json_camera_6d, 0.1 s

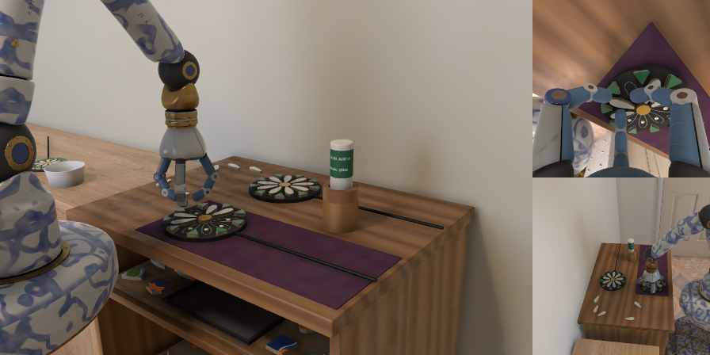R -156 48 1025, 1 97 25, 87 12 -48, 30, tips 0 -23 132, 19 11 132, -21 11 133. Base. Camera 391, -3 -95 -31
{"arm": {"position": [-0.156, 0.048, 1.025], "rotation": [0.491, -0.226, 0.842, 0.871, 0.116, -0.477], "gripper": 0.030, "thumb": [0.000, -0.023, 0.132], "index": [0.019, 0.011, 0.132], "middle": [-0.021, 0.011, 0.133]}, "base": [0.000, 0.000, 0.000]}

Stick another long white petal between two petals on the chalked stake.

{"arm": {"position": [-0.137, 0.030, 1.064], "rotation": [0.265, -0.256, 0.930, 0.964, 0.060, -0.258], "gripper": 0.030, "thumb": [0.000, -0.023, 0.133], "index": [0.020, 0.012, 0.132], "middle": [-0.021, 0.011, 0.133]}, "base": [0.000, 0.000, 0.000]}
